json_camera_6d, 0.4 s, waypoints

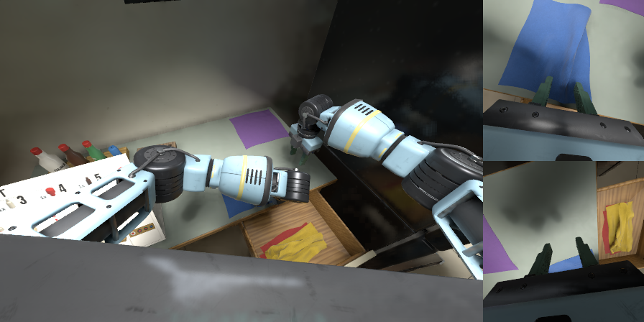R 213 -15 668, 0 64 77, 40 71 -58, 47. L 78 103 631, -25 19 95, 90 -31 30, 42. Base. Head 5 50. Camera 1406, 0 -64 -77
{"right": {"position": [0.213, -0.015, 0.668], "rotation": [0.915, -0.311, 0.257, 0.403, 0.707, -0.582], "gripper": 0.047}, "left": {"position": [0.078, 0.103, 0.631], "rotation": [-0.347, -0.934, 0.090, 0.903, -0.306, 0.303], "gripper": 0.042}, "base": [0.000, 0.000, 0.000], "head": [0.088, 0.872]}

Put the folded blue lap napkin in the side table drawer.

{"right": {"position": [0.212, -0.015, 0.668], "rotation": [0.915, -0.311, 0.257, 0.403, 0.706, -0.582], "gripper": 0.047}, "left": {"position": [0.039, 0.088, 0.629], "rotation": [0.049, -0.955, 0.291, 0.993, 0.078, 0.087], "gripper": 0.042}, "base": [0.000, 0.000, 0.000], "head": [0.088, 0.872]}
